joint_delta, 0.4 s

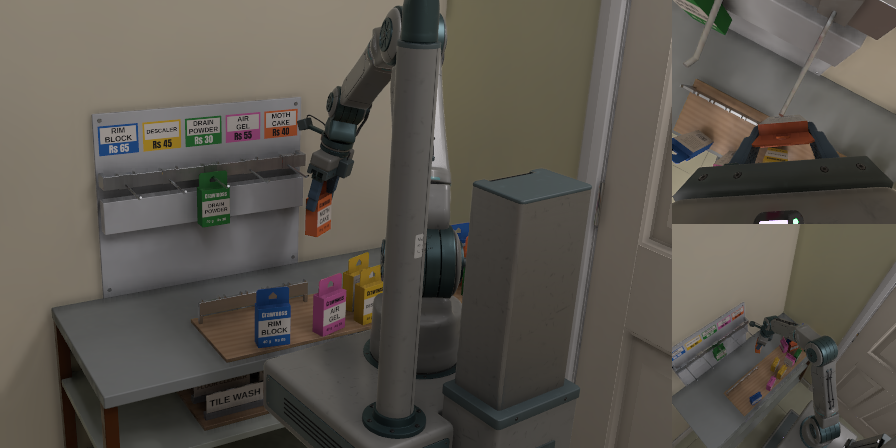R joints 34 31 15 97 5 43 -52, 596 -172 214, 23 12 -97, 46 -89 0, 62. Torso joints 533. Base. Camera -882 835 818, 76 -54 -34, -57 -82 3

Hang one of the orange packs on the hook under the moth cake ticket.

R370461384505487479841498
